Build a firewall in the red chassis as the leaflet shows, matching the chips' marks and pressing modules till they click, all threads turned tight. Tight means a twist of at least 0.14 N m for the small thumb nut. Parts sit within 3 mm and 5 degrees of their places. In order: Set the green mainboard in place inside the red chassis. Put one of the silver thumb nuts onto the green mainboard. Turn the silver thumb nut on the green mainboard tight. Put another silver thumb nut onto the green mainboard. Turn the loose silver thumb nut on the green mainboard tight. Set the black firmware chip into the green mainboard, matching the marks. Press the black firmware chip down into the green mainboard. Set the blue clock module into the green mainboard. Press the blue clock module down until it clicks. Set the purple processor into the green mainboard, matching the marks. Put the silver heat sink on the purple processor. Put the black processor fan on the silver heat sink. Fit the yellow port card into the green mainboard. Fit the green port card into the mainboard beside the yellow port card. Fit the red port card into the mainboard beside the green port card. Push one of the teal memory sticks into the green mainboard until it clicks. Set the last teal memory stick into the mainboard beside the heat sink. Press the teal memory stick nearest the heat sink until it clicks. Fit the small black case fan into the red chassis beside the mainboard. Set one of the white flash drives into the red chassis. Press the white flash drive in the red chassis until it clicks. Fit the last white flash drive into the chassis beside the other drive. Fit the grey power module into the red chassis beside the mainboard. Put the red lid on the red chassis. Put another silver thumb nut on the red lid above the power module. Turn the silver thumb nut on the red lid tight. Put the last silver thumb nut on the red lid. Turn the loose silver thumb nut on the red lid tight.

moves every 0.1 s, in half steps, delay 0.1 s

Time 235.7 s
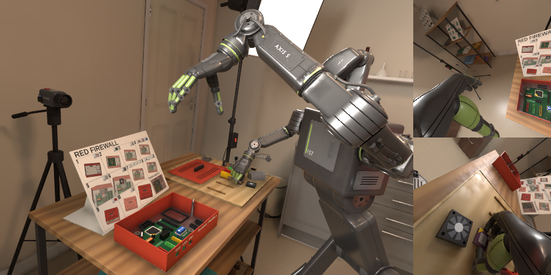C515 R559640566485598509448499415021t517522606i517571607m506544573r490540565l479539558e641555589 L498522404500600500597500523096t515512623i521394624m504394625r487393622l472396602e573513369

R503498500m500500497r500500497
R503496500t500503500i500496500m500500497r500500497l501501498
R503490500m500500497l500500498
R501484499t500504499i500496499m500500497r500500497l500500498
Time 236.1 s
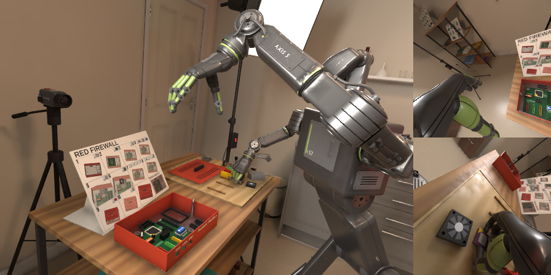C515 R559640566485598509448500415020t517522606i517570607m506544569r490540561l479540555e641555589 L497522405500600500597500523096t515512623i521394624m504394625r487393622l472396602e573513369

R503476497t500503499i500497499m500500497l500500498
R503464497t500502499r500501499l500501499
R503458497m500500499
R501458499m500500501
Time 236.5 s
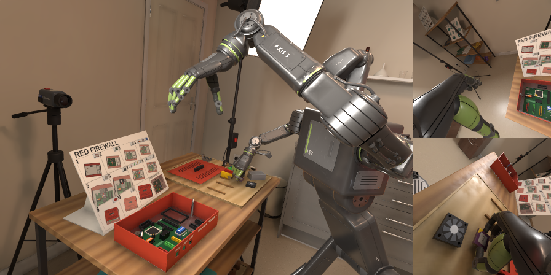C515 R559633566485598509448500415019t517523606i517570607m506544567r490541560l479540554e643551589 L498522404500600500597500523096t515512623i521394624m504394625r487393622l472396602e573513369

R501468499l500500501
hold
hold
hold
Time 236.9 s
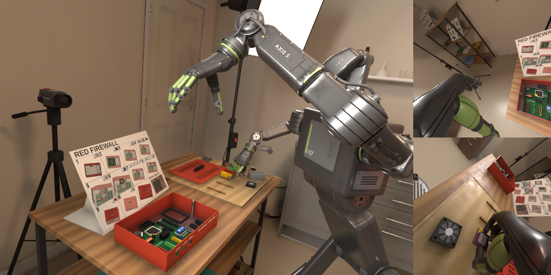C515 R559629566485598509448500415019t517523606i517570607m506544568r490541560l478540555e644550588 L498522405500600500597500523096t515512623i521394624m504394625r487393622l472396602e573513369

hold
R498472496500498500500e508498497
R494446489
R480434468500494500500
R464434445500488500500
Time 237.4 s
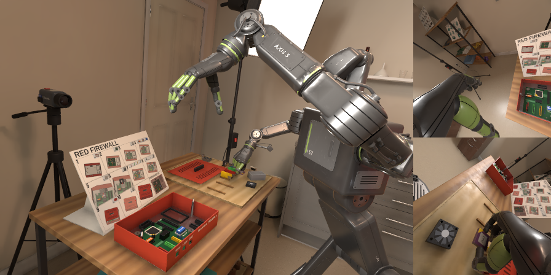C515 R558622564485598509449500414019t517523606i517570607m506544568r490541560l478540555e644547589 L498522405500600500597500523096t515512623i521394624m504394625r487393622l472396602e573513369

R446448426500482500500
R434466409500480500500
R428482401500480500500e373502532
R429492400499482501500
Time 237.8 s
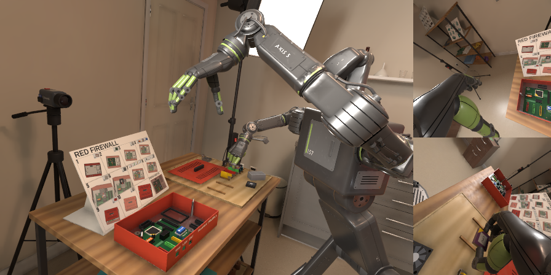C515 R546613547484598507461500408019t517523606i517570607m506544568r490541560l478540555e623545596 L498522405500600500597500523096t515512623i521394624m504394625r487393622l472396602e573513369

R429496400499484501500
R432498400499486501500
R431498398499490501500
R429498400499494501500t500503499m500500499l500500499
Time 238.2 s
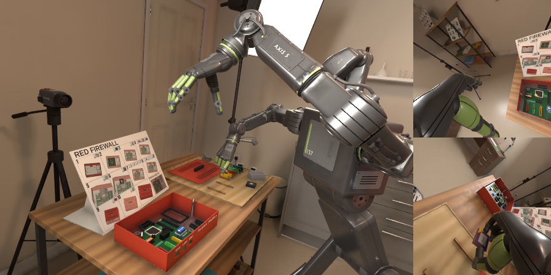C515 R530613525483599505472500404019t517523606i517570607m506544568r490541560l478540555e591543595 L497522405500600500597500523096t515512623i521394624m504394625r487393622l472396602e573513369

R429498400i500496499r499501499
R431498401i501495499m500500498r499501498l500501498
R428496401499502501500m500500498e381488431
R428498401500504500500e390486421
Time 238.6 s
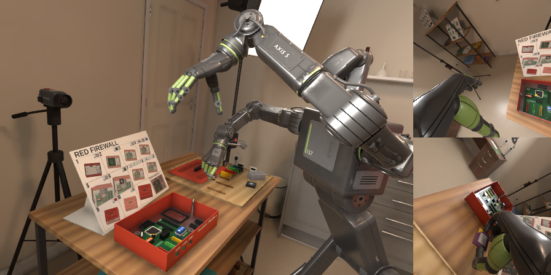C515 R514613503484599504474500404019t517523606i517570607m506544566r490542559l478541553e563541583 L497522404500600500597500523096t515512623i521394624m504394625r487393622l472396602e573513369

R428498401499508501500e402494415
R428498401499510501500e413500409
R429496402500512503500e422502404
R429496402500514503500e431504398
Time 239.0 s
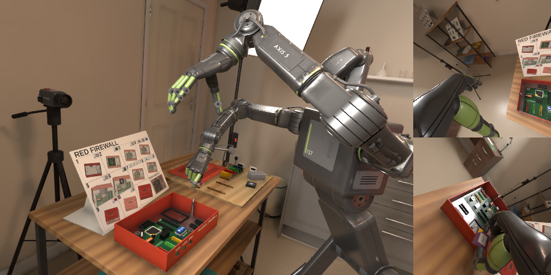C515 R498612481485599504468499405019t517523606i517570608m506544565r490542558l478541553e543540563 L497522404500600500597500523096t515512623i521394624m504394625r487393622l472396602e573513369

R427498403499516501500e440506396
R427498403499516501500e449508390
R427502403500518503500
R428508404500518503500
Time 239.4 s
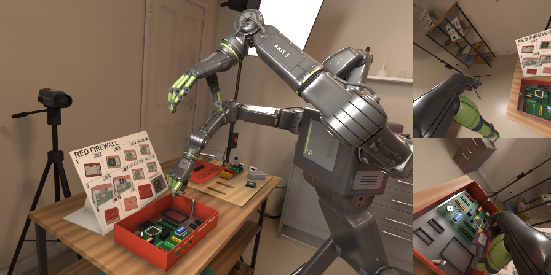C515 R482613460485599506458499409019t517523606i517570608m506544565r490542558l478541553e532542539 L497522404500600500597500523096t515512623i521394624m504394625r487393622l472396602e573513369

R433524411500518503500
R442546425500516503500
R464566459500510503500
R487578491e508550456
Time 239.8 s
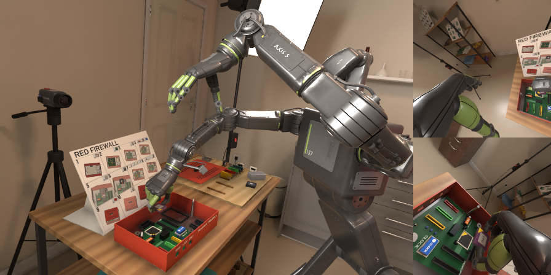C515 R469620441486599508448499415019t517523606i517570608m506544565r490542558l478541553e530551517 L497522404500600500597500523096t515512623i521394624m504394625r487393622l472396602e573513369

R498572509
R500552508
R502528504i500496498
R502508504t500501500i500497499
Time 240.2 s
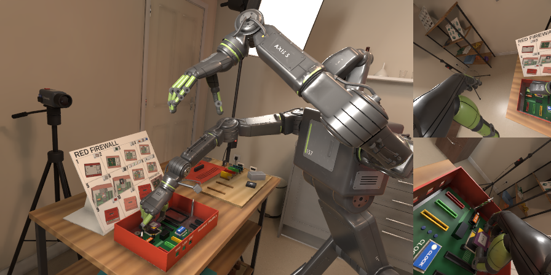C515 R468634441485599508447499415019t517523606i517570608m506544565r490542558l478541553e531558513 L497522404500600500597500523096t515512623i521394624m504394625r487393622l472396602e573513368

Rm500500501r500500501l501499501
Rm500500502r500500502
Rl501499502
hold
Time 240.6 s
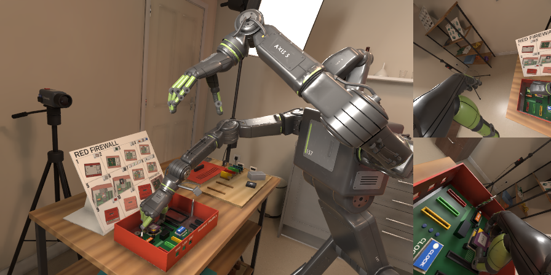C515 R468634441485599508447499415019t517523607i517570607m506544567r490542560l479540554e531558513 L497522404500600500597500523096t515512623i521394624m504394625r487393622l472396602e573513369

hold
R503496503
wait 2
R503498503499500499500
R503502506
R504504504
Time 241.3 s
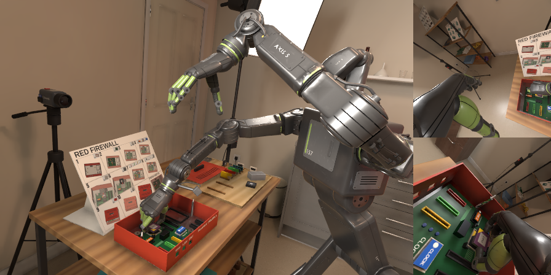C515 R468635441486599507447499415019t517523607i517570607m506544567r490542560l479540555e531559514 L497522404500600500597500523096t515512623i521394624m504394625r487393622l472396602e573513369

R504506501
R504504501
R504504501
R501504501
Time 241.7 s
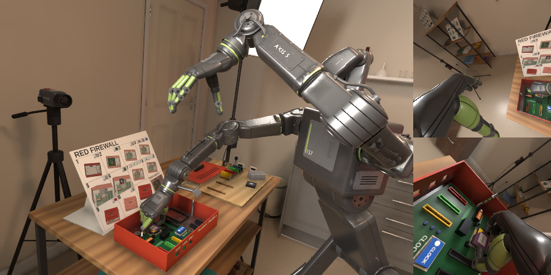C515 R468636442486599507447499415019t517523607i517570607m506544567r490542560l479540555e531560514 L497522404500600500597500523096t515512623i521394624m504394625r487393622l472396602e573513369

R503504500
R504502501
R504500501
hold
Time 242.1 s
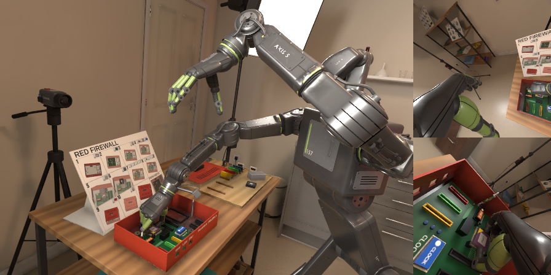C515 R468637441486599507447499415019t517523607i517570607m506544567r490542560l479540555e532560513 L498522404500600500597500523096t515512623i521394624m504394625r487393622l472396602e573513369

hold
Rt500501500i500499500
Rt500500501i500499500
Rt500498500i500502500
Rt499495500i499504500
Rt498495500i499505500
Rt499496500
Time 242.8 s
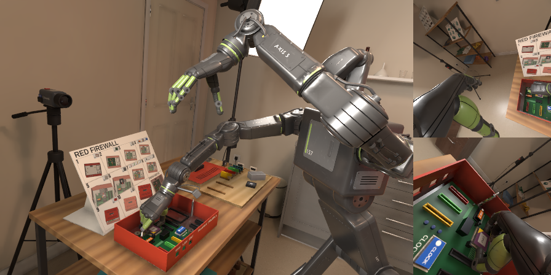C515 R468637441486599507447499415023t516520607i517572607m506544567r490542560l479540555e532561513 L497522404500600500597500523096t515512623i521394624m504394625r487393622l472396602e573513369

hold
Ri500501500
R503490503t501499500
R503476503
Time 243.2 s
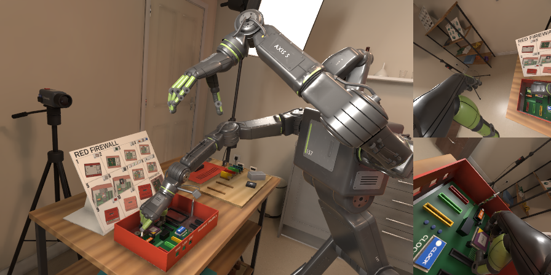C515 R468637441486599508447499415027t515517607i516575607m506544567r490542560l479540555e531560513 L497522404500600500597500523096t515512623i521394624m504394625r487393622l472396602e573513369

R501458501t501500500m500500502r500500502l500500501
R503444500m500500504r500498503l500499502
R503438500t500501500m500500505r500498503l500498503e492462509
R503440500m500500505r500499503
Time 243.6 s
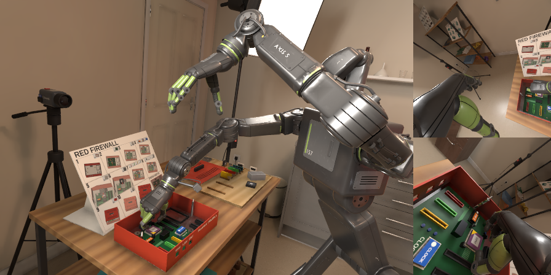C515 R468628441486599507447499415028t516517607i516575607m506544570r490541562l478540556e530554516 L497522404500600500597500523096t515512623i521394624m504394625r487393622l472396602e573513369

R504454501l500500502
R504478501r500500502
Rr500500502l501501501
Rl501500501
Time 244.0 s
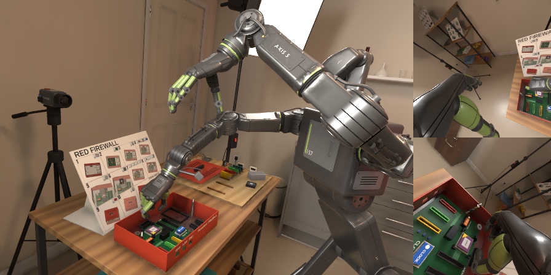C515 R468621442486599507447499415027t516518607i516575607m506544574r490540565l478539558e529550518 L498522404500600500597500523096t515512623i521394624m504394625r487393622l472396602e573513369

hold
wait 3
R504498498
hold
hold
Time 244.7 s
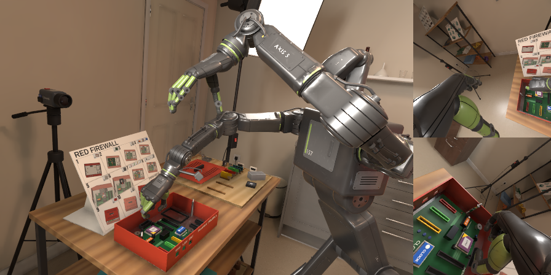C515 R468621441486599507447499415027t516518607i516575607m506544574r490540566l479539559e529550517 L497522404500600500597500523096t515512623i521394624m504394625r487393622l472396602e573513369

hold
Rt500499501i500502502m500500501
Rt501495508i500508510m499500512
Rt502486515i502519516m498509532
Rt499476515i504525514m499538547
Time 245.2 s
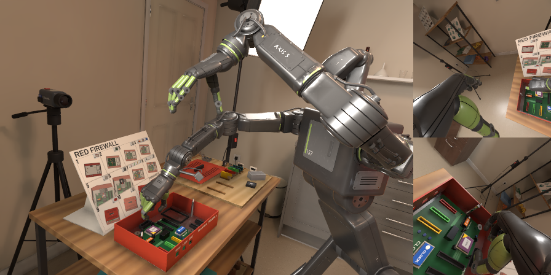C515 R468621441486599507447499415037t517513615i516585618m506544587r490540566l479539559e529550517 L497522404500600500597500523096t515512623i521394624m504394625r487393622l472396602e573513369

Rt499476508i506520506m501560538
Rt500483502i506509501m502547519
Rt499493499i504503499m502528502
Rt499497500m500511500
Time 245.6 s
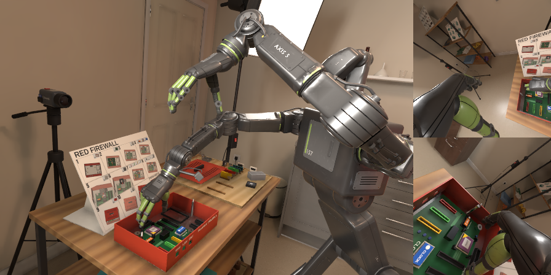C515 R468621441486599507447499415096t517488623i523606624m506600625r490540566l479539559e529550517 L497522404500600500597500523096t515512623i521394624m504394625r487393622l472396602e573513369

Rm500507500
hold
hold
hold
R503472503t500507502i500499500m500497500
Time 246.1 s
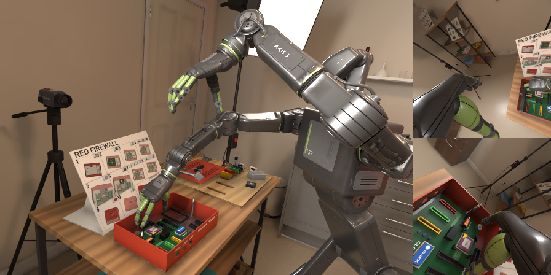C515 R468621441486599507447499415096t515487623i523602626m506606625r490540566l479539559e529550517 L497522404500600500597500523096t515512623i521394624m504394625r487393622l472396602e573513369

R505448510500502500500t500517502i500491500m500488500
R510440539499506499500
R520448573500512497500t500511500m500488500e503456573
R524464601500516494500t499507499i501493499m500488500e512458590
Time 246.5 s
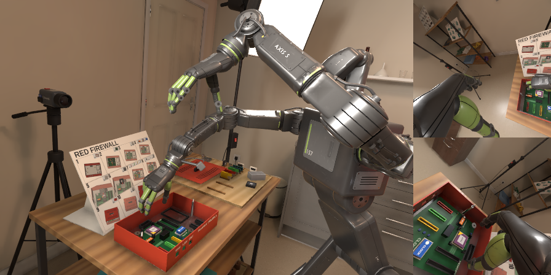C515 R470611449487599508443499418074t516504625i523592626m506594625r490540566l479539559e530542528 L497522404500600500597500523096t515512623i521394624m504394625r487393622l472396602e573513369

R528480615498520493500t500501500i501500500m500498500
R531492620498522493500t500507500i500496500m500496500r500500497l500501498
R532498622500522494500t500501500i500501500m500499500r501500500l500500501
R531498620500524494500t500505500i500497500m500496500r500500499l500500499
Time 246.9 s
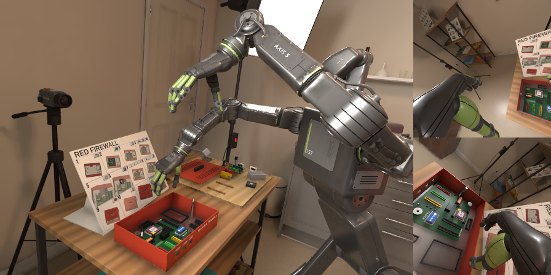C515 R476608475492599508431500427064t515509625i524589626m506588625r490540565l479539558e536538550 L497522404500600500597500523096t515512623i521394624m504394625r487393622l472396602e573513369

R531498620498526493500t500499500i500497500m500497500r500500501l500500501e549496589
R531498620498526493500e554494583
R531498620498526493500t500501500i500501500r500500501e560500580
R529500619498528493500t500506500i500499500m500497500r500500499l500500499e562502571
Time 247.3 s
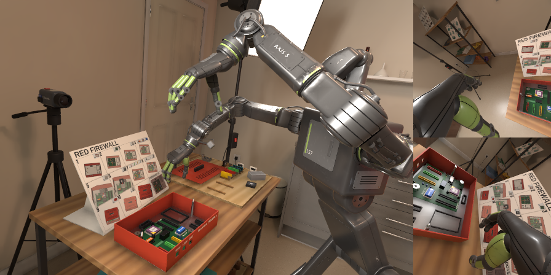C515 R483608501498600507418502442062t515509625i524586626m506585625r490540566l478539559e549538570 L497522404500600500597500523096t515512623i521394624m504394625r487393622l472396602e573513368

R529498619498528493500t500501500i500500499m500499500r500500501l501500500
R532498619498530493500t500504500i500496500m500497500r500500499l501500499
R530496618498530496500t500496500i500499500m500501500r500500501l500500501
R530498618498530496500l500500501
